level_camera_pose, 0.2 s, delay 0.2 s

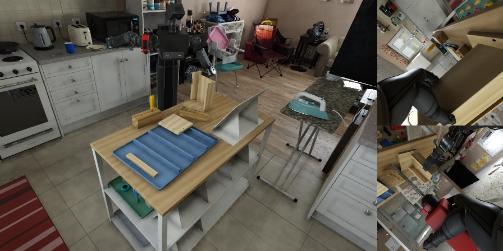R -255 429 1537, 35 4 -94, 93 10 35, 31, tips 13 -3 105, 21 44 100, 4 38 100, -12 40 99, -24 48 90. L 105 665 1566, 64 -1 -77, 77 0 64, 74, tips 11 2 104, 17 -84 105, 3 -85 105, -10 -85 102, -23 -80 89. Base. Camera 1646, 4 57 82, 100 -7 0
R436607634535504406593510535031t500500500i500500500m500500500r500500500l500500500 L526666641564499423577500564074t500500500i500500500m500500500r500500500l500500500 B500500500

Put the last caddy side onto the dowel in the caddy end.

R436607634535505406593510535017t496526502i495487493m501493495r504492494l503494497 L526668641564499423577500564059t505447488i499530501m501515500r501510501
